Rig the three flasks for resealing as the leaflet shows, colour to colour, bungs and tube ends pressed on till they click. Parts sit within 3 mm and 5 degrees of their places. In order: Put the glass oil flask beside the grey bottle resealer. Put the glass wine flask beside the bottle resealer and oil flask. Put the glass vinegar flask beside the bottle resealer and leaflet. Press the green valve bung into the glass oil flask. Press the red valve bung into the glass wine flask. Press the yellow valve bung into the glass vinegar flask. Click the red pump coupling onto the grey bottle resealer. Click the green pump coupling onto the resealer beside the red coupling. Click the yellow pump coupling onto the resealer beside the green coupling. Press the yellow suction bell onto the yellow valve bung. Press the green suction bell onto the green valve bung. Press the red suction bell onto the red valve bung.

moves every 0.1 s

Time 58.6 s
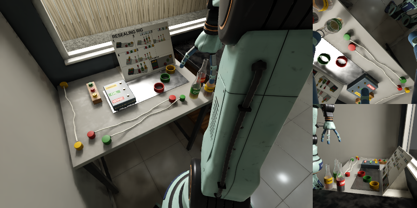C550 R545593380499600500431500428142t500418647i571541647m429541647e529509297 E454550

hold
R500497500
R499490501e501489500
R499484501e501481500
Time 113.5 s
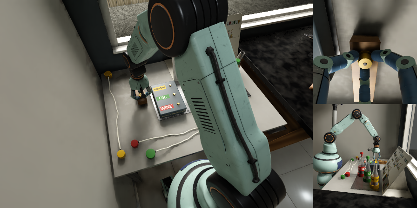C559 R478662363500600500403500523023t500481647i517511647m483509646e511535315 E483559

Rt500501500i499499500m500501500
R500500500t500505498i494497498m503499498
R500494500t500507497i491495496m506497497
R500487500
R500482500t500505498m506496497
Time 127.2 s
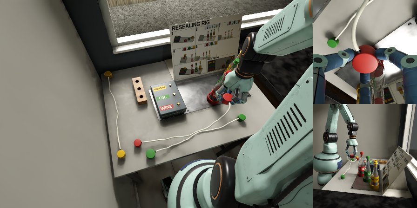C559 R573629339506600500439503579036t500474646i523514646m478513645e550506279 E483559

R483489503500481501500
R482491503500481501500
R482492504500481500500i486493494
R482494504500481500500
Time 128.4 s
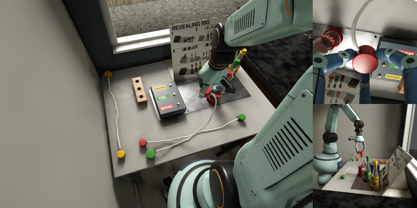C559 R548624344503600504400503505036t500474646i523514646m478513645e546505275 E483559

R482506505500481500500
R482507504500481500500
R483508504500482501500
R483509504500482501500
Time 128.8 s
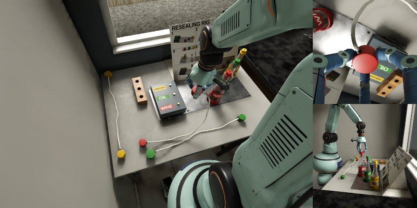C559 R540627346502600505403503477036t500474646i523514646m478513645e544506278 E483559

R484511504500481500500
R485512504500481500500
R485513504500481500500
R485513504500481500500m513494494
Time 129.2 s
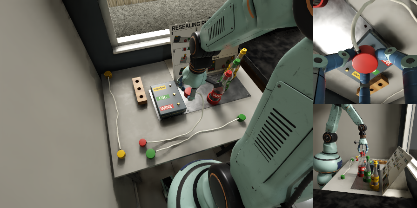C559 R533633347501600505414503450036t500474646i523514646m478513645e542508284 E483559

R486513503500481501500
R487514503500481501500
R488514502500483500500
R490511502501486500500
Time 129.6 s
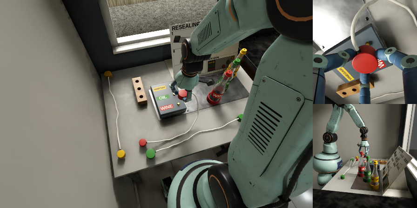C559 R528639349499600505431503428036t500474646i523514646m478513645e540510290 E483559

R494506501500492501500
R498502500500497501500
hold
hold
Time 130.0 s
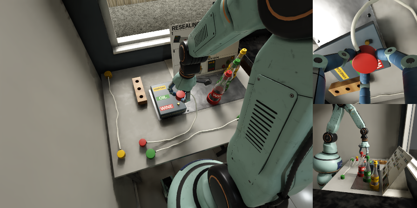C559 R526640349498600505437503423036t500474646i523514646m478513645e539511291 E483559

R500506500t500511496i484491493m516493494
R500514499500499500500t500517493i477487489m522489489
R500521499i476487488
R500523499t500517492m522489488
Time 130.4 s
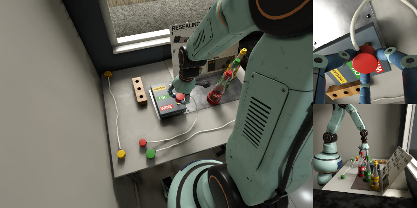C559 R526644349498600505437502422036t500474646i523514646m478513645e538513295 E483559

R500519499
R500512499
R500508499501499500500
R500508499t500516493
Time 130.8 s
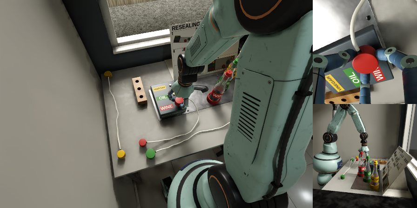C559 R526652348498600505438503422035t500475646i523514646m478513645e537516300 E483559

R500508500500500500500
R500508501
R500509500t500518492i475486486m524487487
R500511500t500520491i471484484m526486485
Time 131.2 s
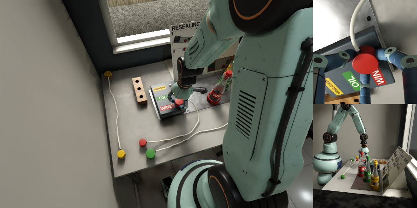C559 R526655349498600505438503422035t500475646i523514646m479513645e537517303 E483559

R500512500t500523489i469483481m529484482
R500513500t500525487i468481479m529483482
R500511500i469481480
hold
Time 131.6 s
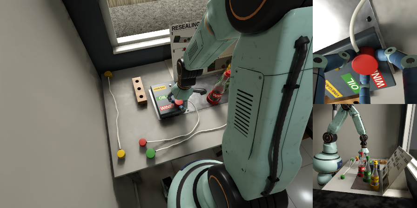C559 R526657349498600506438503422035t500475645i522513645m478512644e536518304 E483559

R500510500
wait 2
R500507500
R500504500
R500501500
R500499499
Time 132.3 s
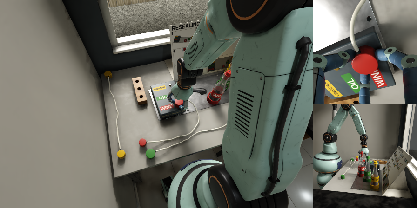C559 R526656349498600505438503422035t500475645i522513645m478512644e537518304 E483559

R500498499
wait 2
R501499500t500513495i483490492m516491493
Rt500500499i499500500m501500500
R500500500t500498500i502501500m499501500
Rt500496500i503502500m497502500
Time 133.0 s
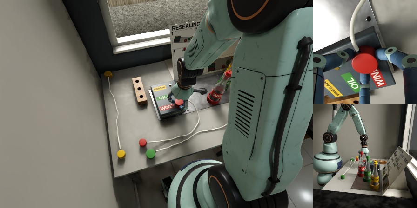C559 R526656349498600505438503422039t500473646i524514646m477513645e537518303 E483559

Rt500493500i506503500m494503500
Rt500493500i506503500m493504501
Rm495503501
Rt500498501
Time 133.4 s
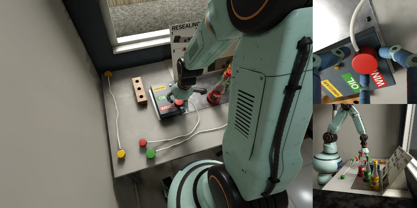C559 R526656349498600505438503422052t500466646i529517646m471516646e537518303 E483559

Ri501500501
hold
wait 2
R500492500
R500483499500501500500t500494500i504503500m495503501
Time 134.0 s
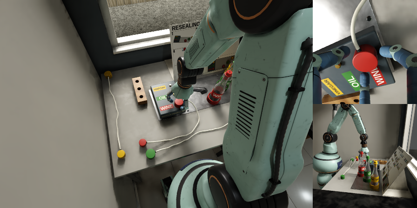C559 R526653348498600505437503422055t500464647i531518647m470517646e537517302 E483559

R497479494500506499500
R493482487500512499500
R489488481500516499500t500499500
R486495476500518499500
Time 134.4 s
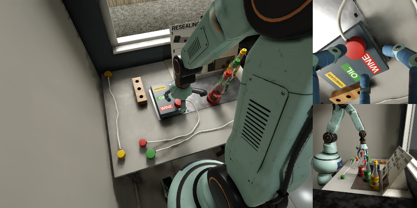C559 R523647343500600506426504433065t500459647i535520647m465520647e537512293 E483559

R484500474500519499500
R484503474500519500500
R484504474499519500500
R484505474499519500500
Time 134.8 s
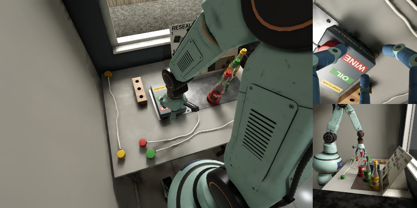C559 R516648331503600505409505459065t500459647i535520647m465520647e534510288 E483559

R484506474499519499500
R484507474499520499500
R484508474499520500500
R484508474499519500500
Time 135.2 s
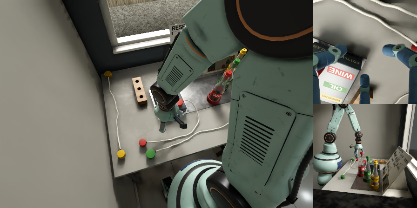C559 R509651319506600503401506487065t500459647i535520647m465520647e530511286 E483559

R484508475499519500500
R484508474499519500500
R485508474499519500500
R485508475499519500500
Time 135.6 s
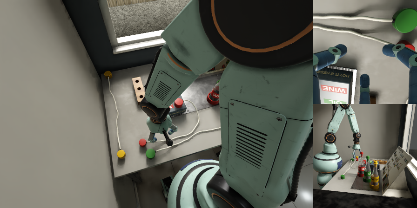C559 R502655308508600501402507516065t500459647i535520647m465520647e524512285 E483559

R485508475499519500500
R485507475499519500500
R484507474498519500500
R485507474498519500500
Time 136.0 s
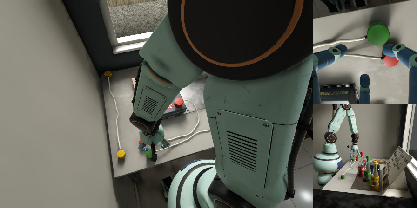C559 R496658297508600497410509543065t500459647i535520647m465520647e518513284 E483559

R487507478499516500500
R490505483499513500500
R495503491
R499501497499502501500
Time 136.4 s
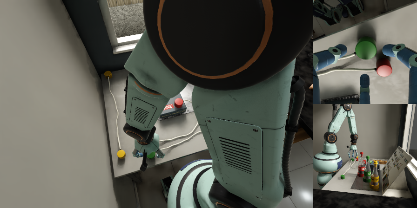C559 R492659291508600495418509556065t500459647i535520647m465520647e513515283 E483559

R500500500
hold
R500501500t500505500i495497500m505497500
R500505498500500499500
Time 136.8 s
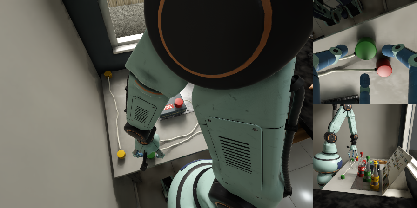C559 R492660290508600495418509556060t500462647i533519647m467519647e513515283 E483559

R500510497t500505500
R499515497499500499500t500504499i495497499m505497499
R500518498t500505500i496497500m505498500
R500517499t500505500i496497500m505497500
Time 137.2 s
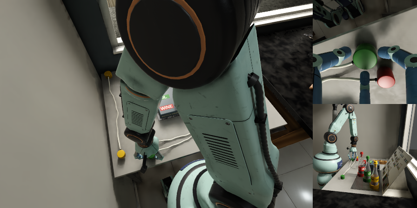C559 R492667289509599494418511556048t500468646i528516647m473516647e507519286 E483559

R500513499t500504500i496498500m504498500
Rt500505500i495498500m505497500
R500502500t500505500i495498500m505497500
Rt500505500i496497500m505497500
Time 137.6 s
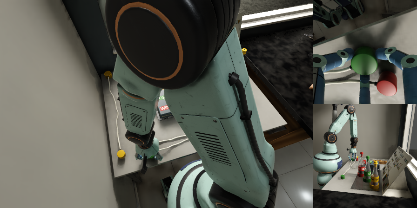C559 R492669289509599494418511556039t500472647i524514647m476513647e504521288 E483559

Rt500503499i496497498m505498498
Rt500507497i491494496m509495496
R500499500t500511496i486492494m514492494
R500492500t500516494i480489491m520489491
